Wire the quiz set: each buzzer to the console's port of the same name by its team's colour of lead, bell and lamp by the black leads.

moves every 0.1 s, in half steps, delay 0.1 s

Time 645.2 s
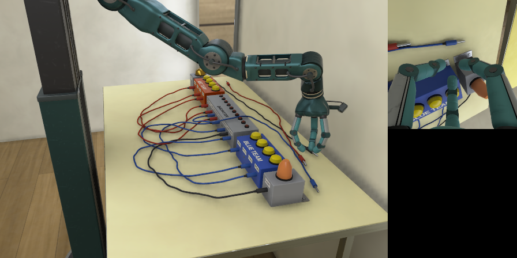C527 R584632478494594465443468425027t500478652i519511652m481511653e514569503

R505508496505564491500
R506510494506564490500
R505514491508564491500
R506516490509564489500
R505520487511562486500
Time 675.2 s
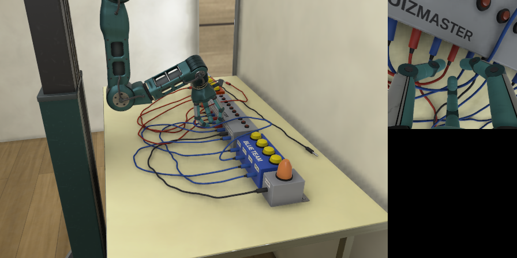C527 R514643551531594489517483403028t500478652i520511653m481511652e439606522

R488480516457456491500
R491484518461452488500
R494486518466448487500
R494490518469446489500
R495494516472444488500
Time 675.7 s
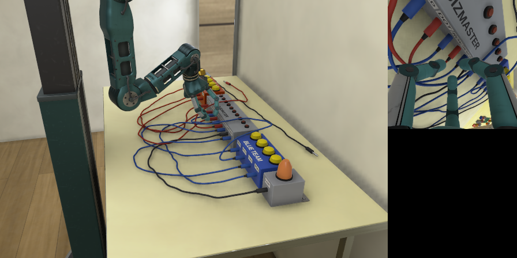C527 R512638555550583475550449430027t500479652i519511653m481511653e441606523

R497494517477442488500
R498494515479440488500
R500494516482440487500
R498496515484440488500
R499496513486440489500
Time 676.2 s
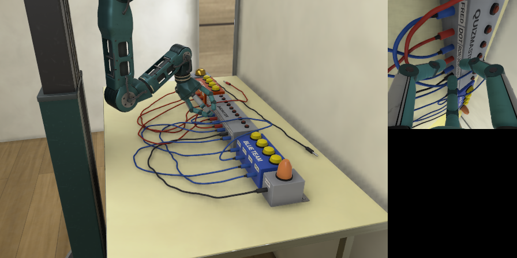C527 R512637559567574490569434470027t500479652i519511653m481511653e439606520

R499496513486438489500
R502496513487436490500
R500496512489436491500
R500496512489438491500
R500496512489438491500
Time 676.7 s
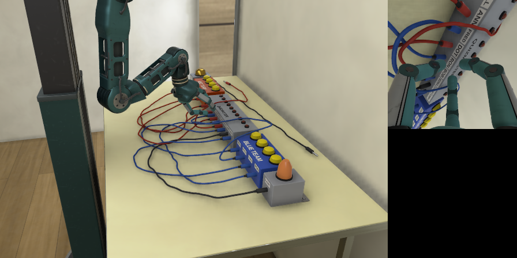C527 R512635564569568525564426522027t500479652i519511653m481511653e433605516

R500496512489436491500
R498494511489436491500
R498494511488436493500
R499494509488438493500
R499494509488438493500
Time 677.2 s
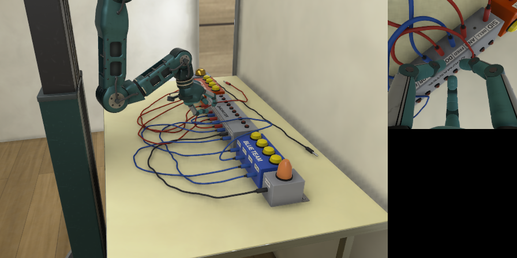C527 R511634567551567553535427559027t500479652i519511653m481511653e433605518

R498494508486438492500
R497492510485436491500
R495492509485438491500
R494492506483438490500
R492492505481440489500
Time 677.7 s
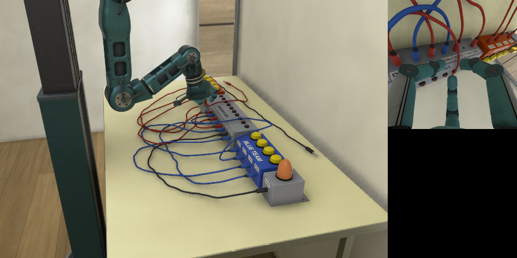C527 R510632570523572565490435575027t500479652i519511653m481511653e439606522

R491490507479440485500
R490490506477442484500
R489490503476444481500
R487488502475446476500
R484488500473448470500
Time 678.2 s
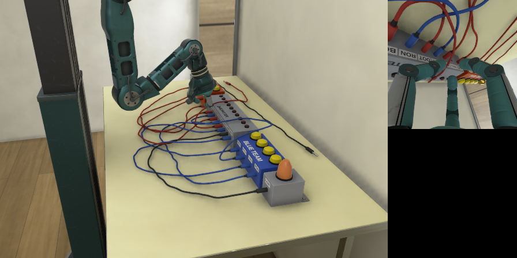C527 R507630570503584555443457570027t500479652i519511653m481511653e443606524

R480488498473454468500
R481490496474462466500
R485492494475468464500
R488494493478478466500
R491496495484486472500
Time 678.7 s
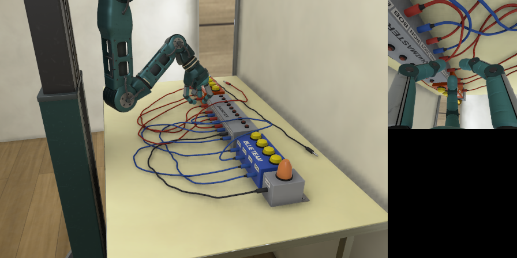C527 R503628568515592536415494552027t500479652i519511653m481511653e437605517

R495498497493492484500
hold
hold
hold
hold
hold
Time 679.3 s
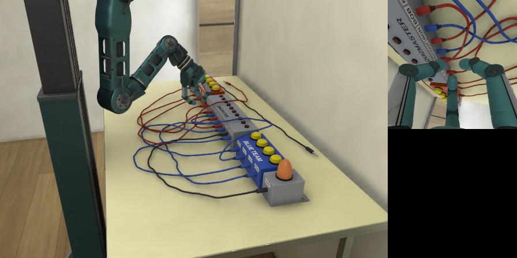C527 R502627568520592534413502549027t500479652i519511653m481511653e435605515

R500502500
hold
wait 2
B498500503
B490500512
B479500526
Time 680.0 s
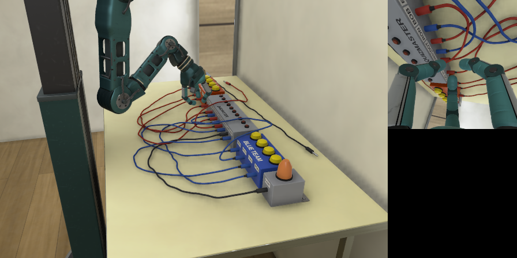C527 R502628568520592534413501549027t500479652i519511653m481511653e433605514

R495498501 B468499540
B459498552
B450497561
B443497568
R498500499 B439496573
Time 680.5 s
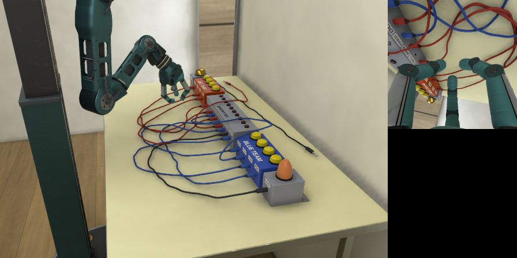C527 R473628575514592537406501533027t500479652i519511653m481511653e413605510

B437495578
B436495578
B438496574
B441496570
B447496566
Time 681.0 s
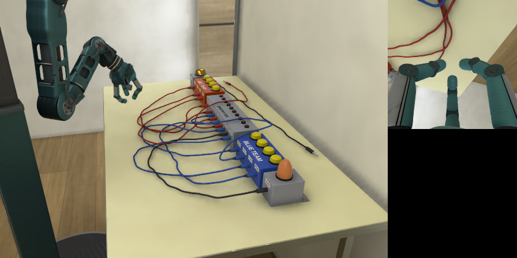C527 R424628575504592539400502506027t500479652i519511653m481511653e386605496

R503500499 B454497557
B463498544
B472499531
R505502503 B483499519
B495499509
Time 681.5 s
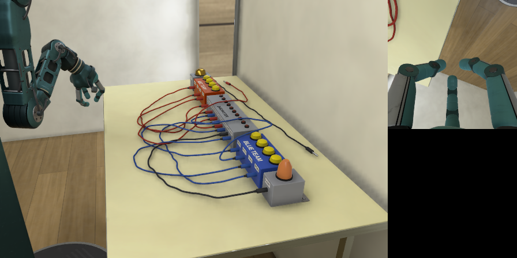C527 R395627568497592539401502488027t500479652i519511653m481511653e372605485

R505502503 B505499509
B512499519
B519500533
B525500546
B532501556
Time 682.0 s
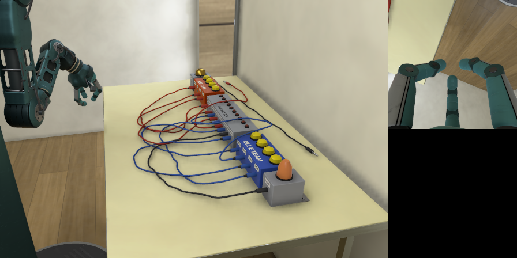C527 R393628574494592539402501482027t500479652i519511653m481511653e377605491

B537502565
B542502574
R500502504 B545503579
B547504583
R497500501 B549504586
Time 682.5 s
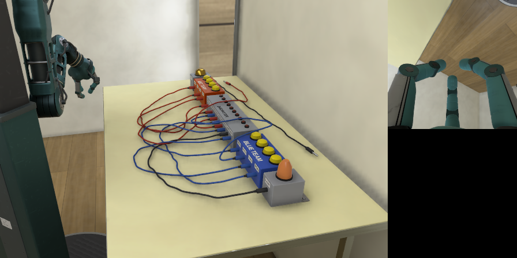C527 R385628594486592537407501462027t500479652i519511653m481511653e385605508

B550504585
B549504583
B547504580
B544504575
B541504568
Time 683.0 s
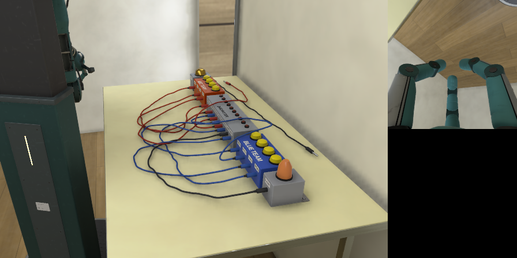C527 R363628619475592530424501434027t500479652i519511653m481511653e391605540

B536503558
B530502547
B523502536
R502498497 B516502526
R502498497 B509501514
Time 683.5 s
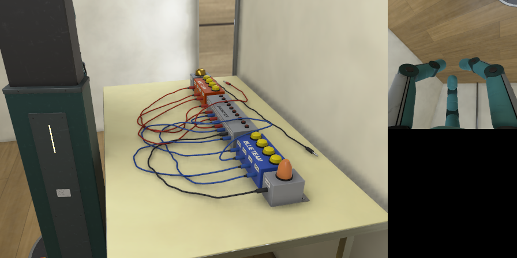C527 R347628630470592525438501421027t500479652i519511653m481511653e390605556

B504501503
B502501494
B503501486
R502500501 B506501478
B508501470
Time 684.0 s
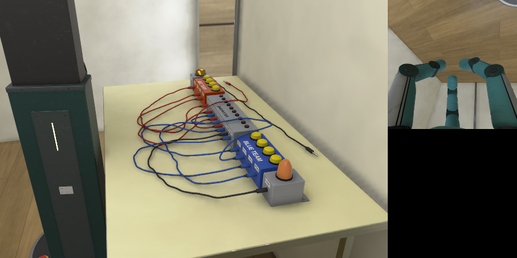C527 R348628632470592526437502422027t500479652i519511653m481511653e390605557

R501502503498502499500 B511501462
B512501454
R502500501500500500500 B514501447
B516500440
B518500434
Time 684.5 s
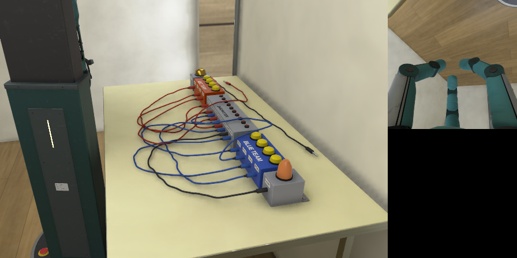C527 R361628643475592529426501433027t500479652i519511653m481511653e391605563

B519500427
B520500422
B522499416
B523499411
B524499408
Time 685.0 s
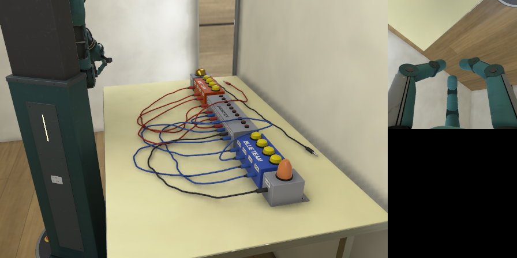C527 R386628655483592535412501453027t500479652i519511653m481511653e396605571

R502500501 B524498406
B525498404
B525498404
B525498405
B525498404
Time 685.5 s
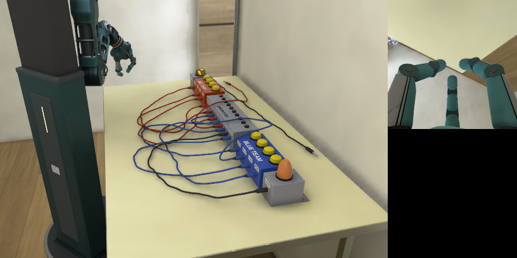C527 R417628661493592538402501479027t500479652i519511653m481511653e402605577

B525498407
B524498409
B523498412
B522498417
B521498422
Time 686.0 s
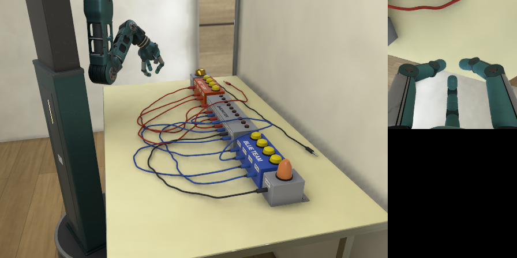C527 R455628657506592538401501513027t500479652i519511653m481511653e413605582

B520498428
B518498434
B516498441
B514498448
B513499456
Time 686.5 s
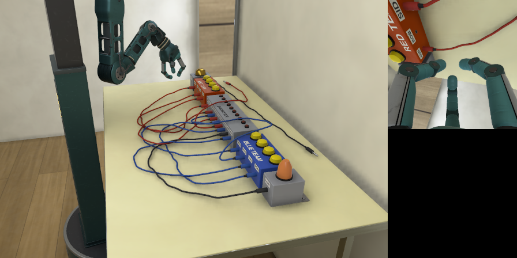C527 R479628646515592536407501536027t500479652i519511653m481511653e420605584

B511499464
R499500502 B508499472
B506499479
R497498501 B504499488
B502499495
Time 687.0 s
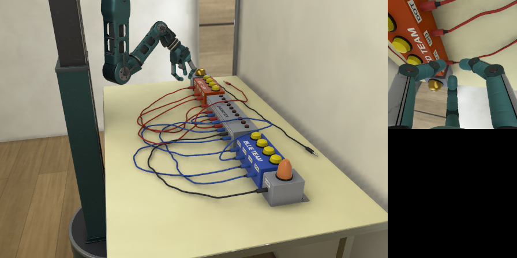C527 R489628639519592534412501547027t500479652i519511653m481511653e424605584

hold
hold
R513480510499492502500 B500500500
R531460526498484503500
R557454548494476506500
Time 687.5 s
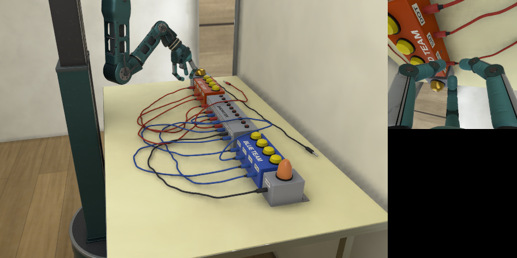C527 R490626639518592534411501545027t500479652i519511653m481511653e425605585

R578464568490470508500
R592476580489464507500
R596488585485462505500
R593498586485462502500
R591506586486462501500
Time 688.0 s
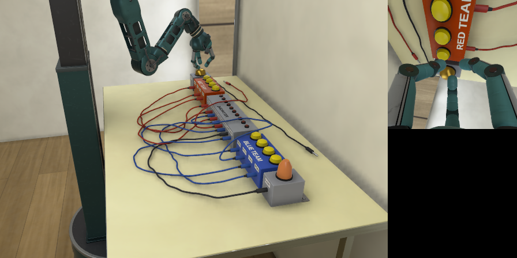C527 R512618659502596527401498516027t500479652i519511653m481511653e455600613

R589514590485460498500
R587522592483458497500
R580530592484456495500
R573538588484456493500
R559542577485458491500
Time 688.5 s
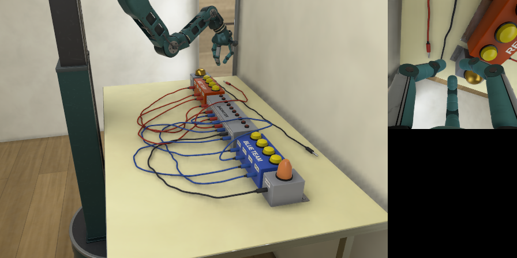C527 R535623681495599511402498478027t500479652i519511653m481511653e475584631

R547544565486462492500
R529544550491466492500
R516540535495472492500
R508528518499484495500
R503512507499494497500
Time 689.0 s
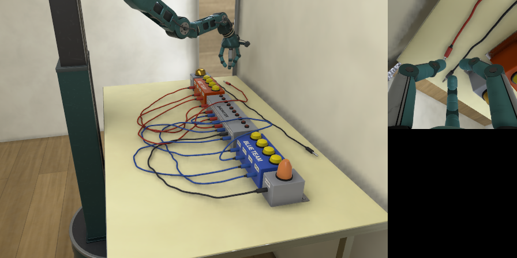C527 R545633694499600500413499450027t500479652i519511653m481511653e482572640

hold
hold
hold
R497510501e498512499
R498526499e498528499
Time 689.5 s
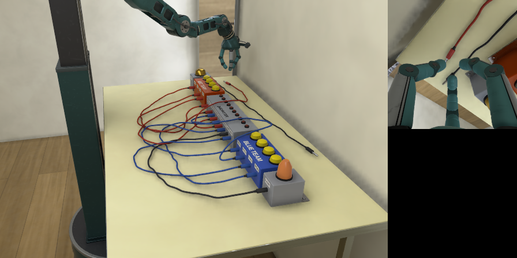C527 R545634695500600500414500449027t500479652i519511653m481511653e482572640

R500540500e498540499
R502544501e500544500
R502538501e500540500
R500522500e498526499
hold
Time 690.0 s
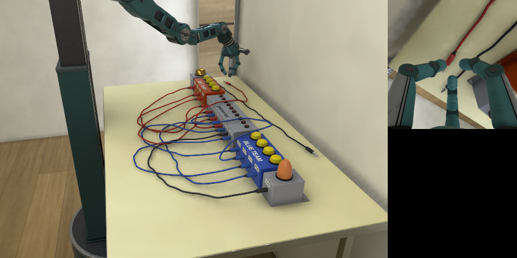C527 R545644695500600500414500449027t500479652i519511653m481511653e482582640

R498500499
hold
hold
hold
R498526496
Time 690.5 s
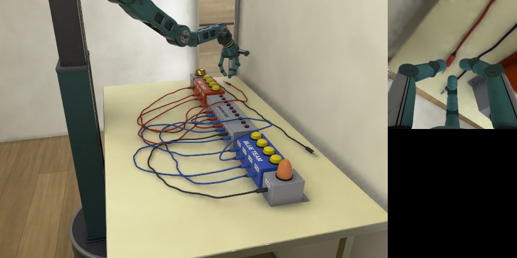C527 R545644695500600500414500449027t500479652i519511653m481511653e482582640

R495548492500502500500
R495552492
R499536497
R500524500
R500516500
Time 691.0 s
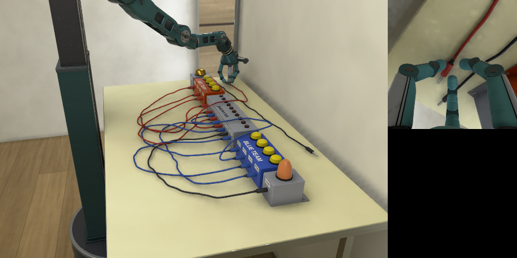C527 R544654694500600500413500450027t500479652i519511653m481511653e482582641

R500508500
hold
R500500500
hold
Rt500502501i497498500m503498500
Rt500504501i495497500m505497500
Rt500505500
Rt500506500i495497500m505497500
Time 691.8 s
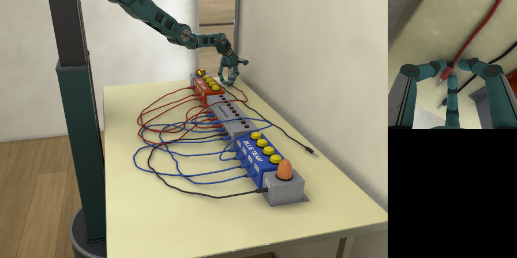C527 R544655694500600500413500450022t500480653i517510653m483510653e482581641

Rt500501499i495497499m501499499
Ri495497499
R500502500t500500499i494497499
Rt500502499i498499499m502499499
Rt500513494i486492491m516491491
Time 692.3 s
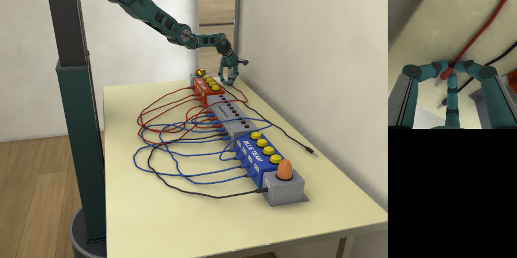C527 R544656694500600500413500450015t500482653i511507653m485509652e482581641

Rt500524487i474485479m528484480
Rt500530481i467481470m534480471
Rm530483474
Rt500525486i477487481m523487482
Rt500523488i481489486m519489486
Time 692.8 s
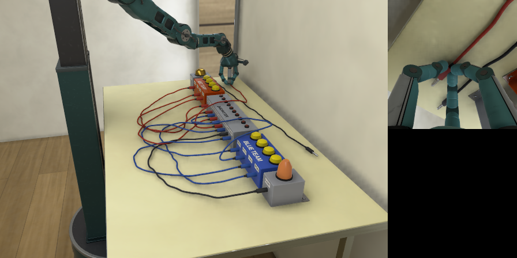C527 R544656694500600500413500450004t500483652i505503649m493504649e482581641

hold
Ri481489485
hold
hold
R502498501
hold
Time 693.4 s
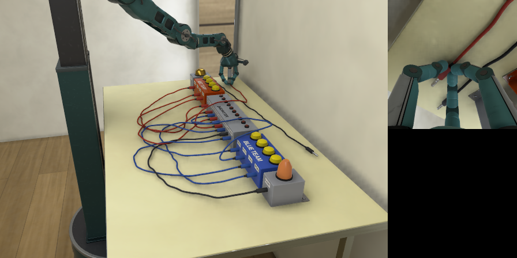C527 R544656694500600500413500450005t500483653i505503649m493504649e482581641

hold
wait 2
R500492500e499496497
R500480500e499482497
R500464500e498470496
R498452499e496468495
